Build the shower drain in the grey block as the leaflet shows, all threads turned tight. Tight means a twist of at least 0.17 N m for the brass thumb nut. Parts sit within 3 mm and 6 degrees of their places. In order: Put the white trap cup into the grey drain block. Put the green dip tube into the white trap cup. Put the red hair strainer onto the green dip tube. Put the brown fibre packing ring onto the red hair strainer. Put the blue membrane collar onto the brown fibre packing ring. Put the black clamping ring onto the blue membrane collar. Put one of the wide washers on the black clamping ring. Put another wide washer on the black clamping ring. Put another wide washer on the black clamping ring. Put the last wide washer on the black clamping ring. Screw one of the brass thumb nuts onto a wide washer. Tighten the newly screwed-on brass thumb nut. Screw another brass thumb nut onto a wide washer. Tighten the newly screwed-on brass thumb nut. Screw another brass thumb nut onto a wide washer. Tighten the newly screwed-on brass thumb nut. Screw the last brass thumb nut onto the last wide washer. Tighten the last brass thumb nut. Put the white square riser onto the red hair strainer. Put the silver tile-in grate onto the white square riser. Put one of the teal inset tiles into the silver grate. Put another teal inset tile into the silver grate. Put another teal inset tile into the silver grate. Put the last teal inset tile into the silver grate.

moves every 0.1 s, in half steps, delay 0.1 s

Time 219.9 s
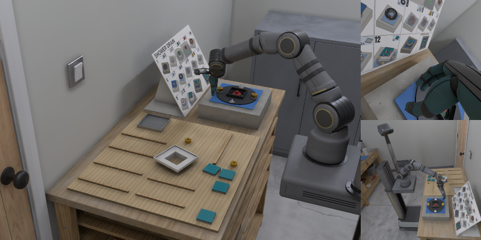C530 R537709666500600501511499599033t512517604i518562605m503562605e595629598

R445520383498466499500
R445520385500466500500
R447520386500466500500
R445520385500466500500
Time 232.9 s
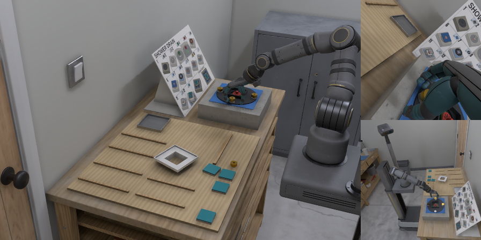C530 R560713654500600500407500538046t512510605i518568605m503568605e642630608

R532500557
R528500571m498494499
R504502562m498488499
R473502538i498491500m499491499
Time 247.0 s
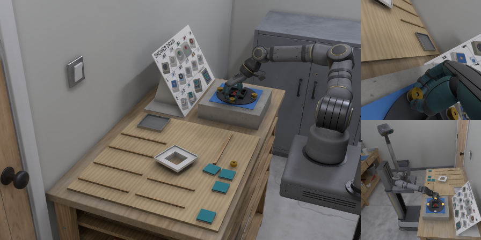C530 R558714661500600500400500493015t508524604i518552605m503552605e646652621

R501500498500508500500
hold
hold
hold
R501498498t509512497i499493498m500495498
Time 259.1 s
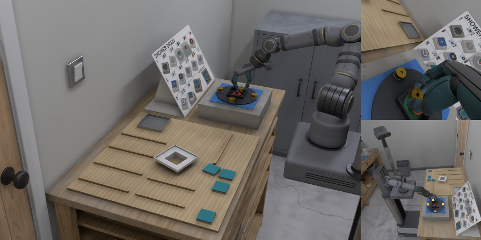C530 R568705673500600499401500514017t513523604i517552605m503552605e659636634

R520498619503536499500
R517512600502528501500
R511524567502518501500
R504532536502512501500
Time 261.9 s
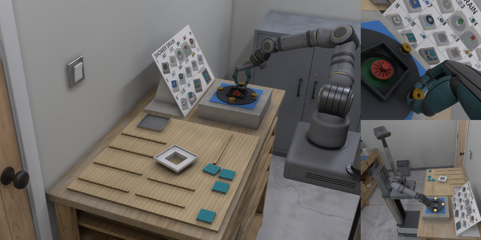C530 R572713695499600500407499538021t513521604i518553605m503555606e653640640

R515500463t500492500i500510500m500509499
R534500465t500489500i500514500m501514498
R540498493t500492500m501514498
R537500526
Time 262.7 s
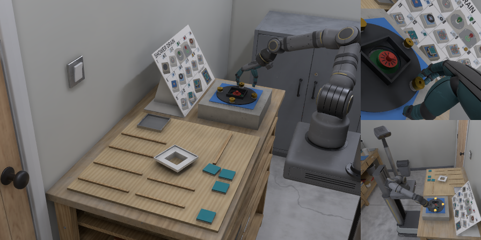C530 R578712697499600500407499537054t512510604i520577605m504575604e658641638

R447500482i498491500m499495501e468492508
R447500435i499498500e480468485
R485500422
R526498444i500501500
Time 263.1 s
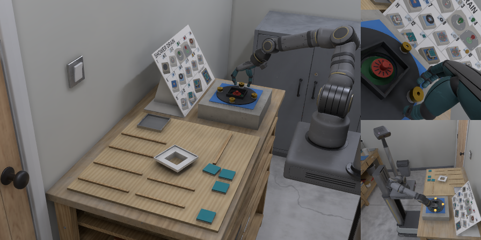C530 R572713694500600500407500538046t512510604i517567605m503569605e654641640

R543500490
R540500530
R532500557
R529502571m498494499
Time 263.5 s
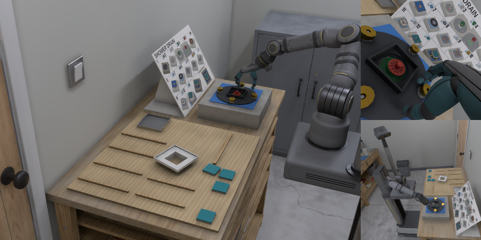C530 R577712691499600500407499537050t512510604i517568605m506577606e658638636

R504502562i500499500m498488499
R473502539i497491500m499491499
R447500482i499492500m499498500
R447500435i500498500m500501500
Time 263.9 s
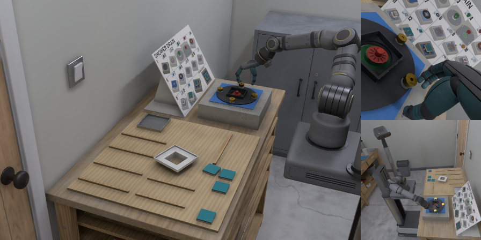C530 R577713700499600500407499537046t512510604i518570605m504567605e656643640

R484500424
R526500444i500501500e533474468
R543500490
R540500530
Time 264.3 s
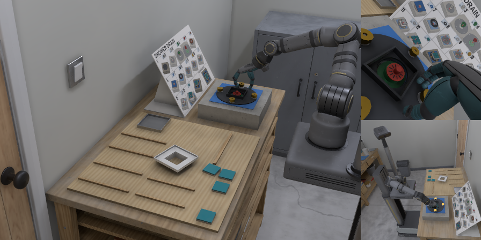C530 R575713689499600500407499538046t512510604i518568605m504568605e655637636

R533500557
R529500571m497495500
R504502562m496489499
R473502539i498491500m498492499
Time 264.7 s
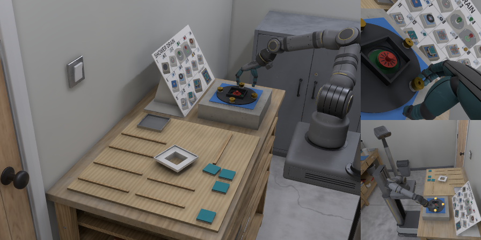C530 R578712697499600500407499537051t512510604i519576605m504571605e659642638

R447500482i499492500m500498500
R447500435i500498500m501501500
R485500422
R526500444i500501500m500501500
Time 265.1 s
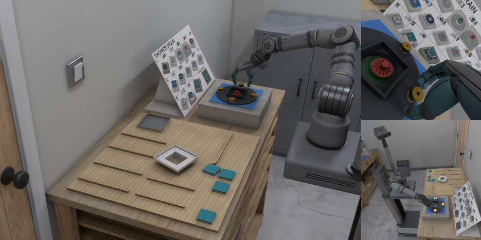C530 R572713694500600500407500538045t512510604i518567605m503568605e654641640

R543500490
R540500530
R532500557
R529502571m498494500
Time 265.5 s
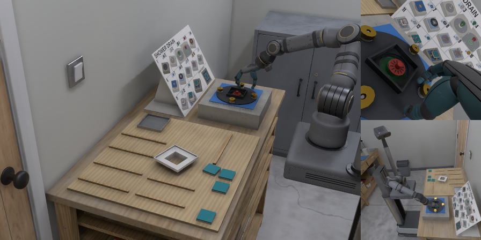C530 R576713691499600500407499537050t512510604i518568605m506576606e658638636

R504502562m498488499e488536530
R473502539m499492499
R447500482i498492500m499499500
R445500434i500498500
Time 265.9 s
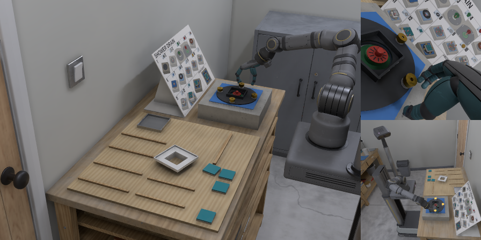C530 R577713700499600500407499537046t512510604i518570605m504567605e657644641

R485500422
R526500444i500501500m500501500
R545500491
R540500530
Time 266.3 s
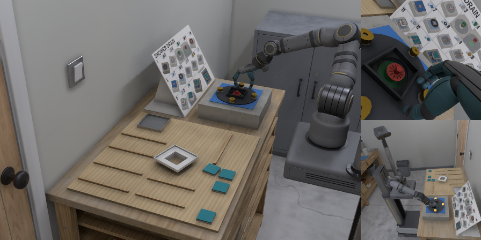C530 R575713689499600500407499538046t512510604i518568605m503569605e656637637

R532500557m500498500
R529500571m498494499
R504502562m498488499
R473502539i498491501m499491499
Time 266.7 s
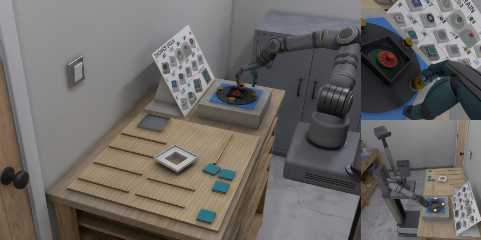C530 R578713695499600500407499537053t512510604i520577605m504574606e658641638

R447500482i499492500m500498500e468494508
R447500435i500498500m500501500
R485498422
R526500444i500501500
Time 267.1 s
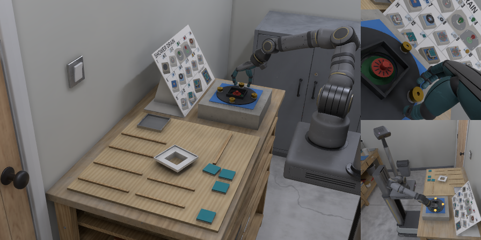C530 R572713694499600500407500538045t512510604i517567605m504567605e654641640

R543500490i500501500
R538500529
R532500557
R529502571m498495500
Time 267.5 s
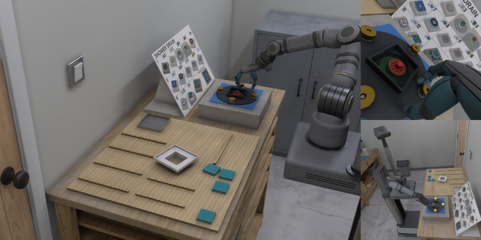C530 R576713691499600500407499537050t512510604i518568605m507576605e658639636

R504502562m497489499
R473502539i498491500m498492499
R447500482i499492500m499498500
R447500435i500498500m500501500
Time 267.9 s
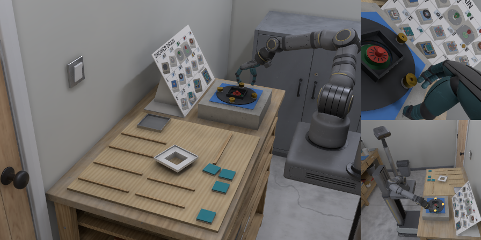C530 R576713700499600499407499537046t512510604i518569605m503567605e656644641

R485500422e508460471
R526500444i500501500
R543500490
R540500530
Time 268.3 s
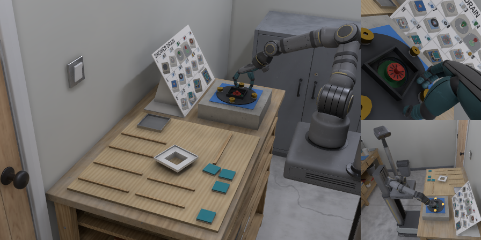C530 R575713689499600500407499538046t512510604i518568605m504569605e656638637

R532500557
R529502571m498494500
R502502562m497488499
R476502546i497491500m498491499
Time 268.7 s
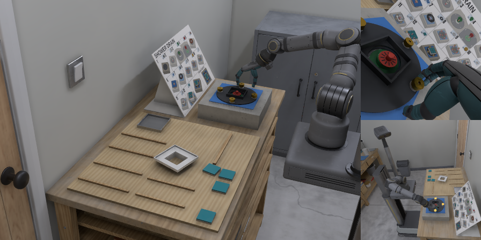C530 R578713697499600500407499537051t512510604i520577605m504571605e659642639

R465500522i498492500m499498500
R475500509i500498500m500501500
hold
Ri501501500m501502500
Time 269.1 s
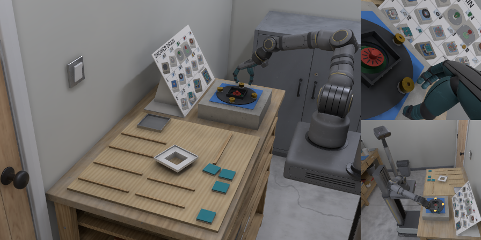C530 R574713701499600500407500538045t512510604i517567605m503567605e654645642

hold
R494500493
R480500459
R471500425
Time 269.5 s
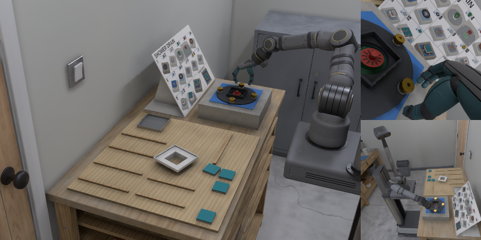C530 R574713701499600500407500538046t512510604i518568605m504569605e654645642

R493500419
R526500444
R543500490
R540500530
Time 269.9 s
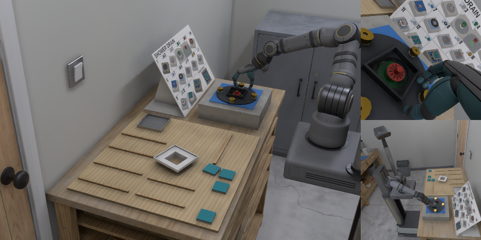C530 R574713689499600500407499538046t512510604i518568605m504569605e655638637

R531500556e517540520
R529500571m498495500
R503502560m498489499
R473502539i497492500m498492499
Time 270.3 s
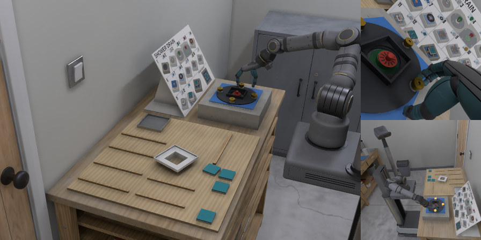C530 R578713697499600500407499537051t512510604i520576605m504571605e659642639

R447500482i498492500m499498500
R447500435i499498500m499501500
R485500422
R526500444i500501500m500501500
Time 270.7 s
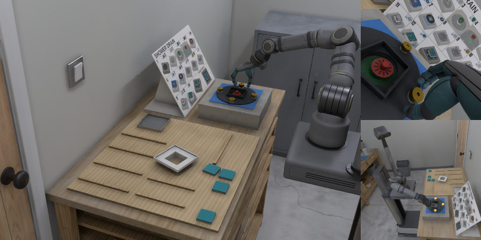C530 R571713694500600500407500538045t512510604i517567605m503568605e654642640

R543500490
R540500530
R532500557m500498500
R529502571
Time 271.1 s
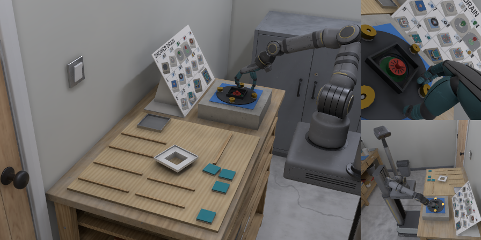C530 R576713691499600500407499537050t512510604i517568605m506576605e658639636

R502502562m498489499
R473502539m499493499
R447500482i499493500m500499500e468492508
R447500435501500498500i500498500e480466485
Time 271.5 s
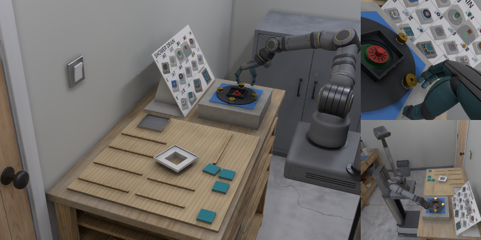C530 R576713700499600499407499538046t512510604i518569605m504567605e656644641

R485498422
R526500444i500501500
R543500490
R540500530
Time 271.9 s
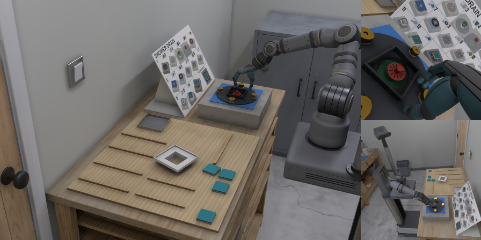C530 R574713689500600500407500538046t512510604i518568605m504568605e656638637

R531500556m499499500
R529500571m498495499
R502502562m497489499
R473502539i498491500m498493499
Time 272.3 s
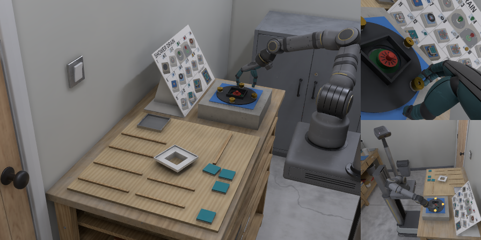C530 R578713697500600500407500537051t512510604i519576605m504571605e659642639

R445500481m499499500
R447500435i500498500
R487500423
R526500444i500501500e533474468
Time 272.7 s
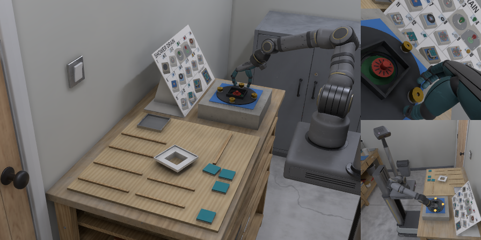C530 R572713696500600500407500537045t512510604i518568605m503568605e654642640

R543500490
R540500530
R532500557m500498500
R529502571
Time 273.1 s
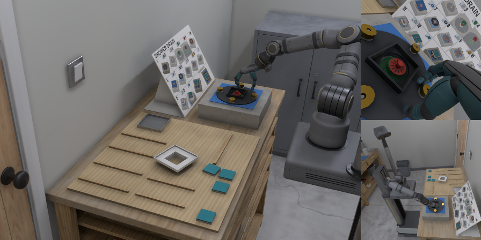C530 R576713691500600500407500537050t512510604i518568605m506577606e658639637

R503502560m498489499
R471502538i498491500m499493499
R447500482i499492501m500499500
R447500435i500498500
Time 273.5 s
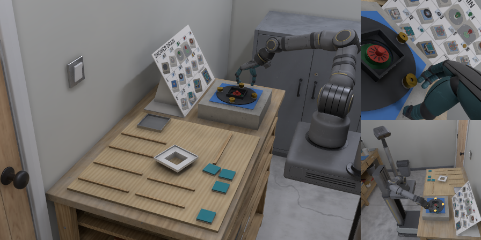C530 R576714700500600500407500537046t512510604i518569605m503567605e657645641

R487500423
R526500444i500501500
R543500490
R540500530
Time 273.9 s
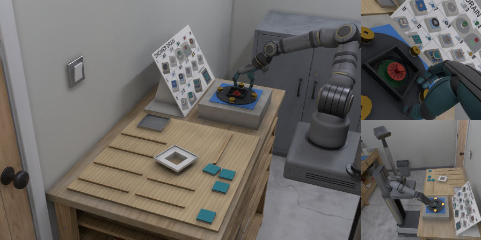C530 R574714689500600500407500538046t512510604i518568605m504568605e656638637

R531500556e520540519
R529500571m498495500e509544525
R504500562m496489499
R476502546i497495500m498489499
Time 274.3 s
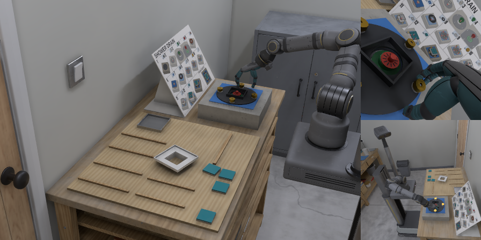C530 R578713696500600499407500536052t512510604i522575605m504573606e659643639

R449502487i496491500m499497499
R447500435i499498500m500501500
R485498422
R526500444
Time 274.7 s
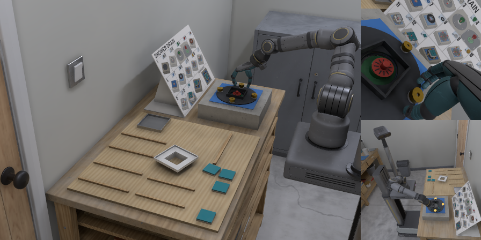C530 R571714694500600500407500537045t512510604i517568605m503567605e654642641

R543500490
R540500530
R533500557
R529500571m498495500
